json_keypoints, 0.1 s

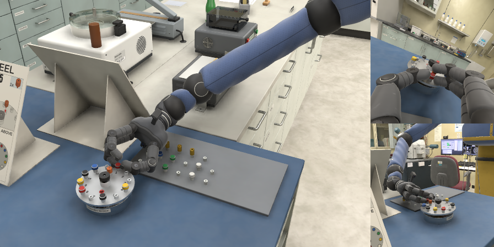R 876 32 69, 17 98 -7, 93 -14 35, 4, tips 0 -15 158, 15 9 159, -15 14 161. Base. Camera 490 667 659, 27 -79 -55, -95 -32 0
{"arm": {"points": [854.7, -85.5, 77.6, 864.5, 34.0, 64.7, 886.7, 30.7, 73.0], "thumb": [0.0, -15.3, 158.5], "index": [15.2, 8.6, 159.3], "middle": [-15.2, 13.7, 160.5]}, "base": [0.0, 0.0, 0.000]}

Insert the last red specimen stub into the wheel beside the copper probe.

{"arm": {"points": [854.8, -85.7, 77.6, 865.3, 33.7, 64.9, 886.0, 30.6, 72.7], "thumb": [0.0, -13.8, 157.6], "index": [15.2, 9.2, 159.0], "middle": [-15.2, 12.2, 159.9]}}
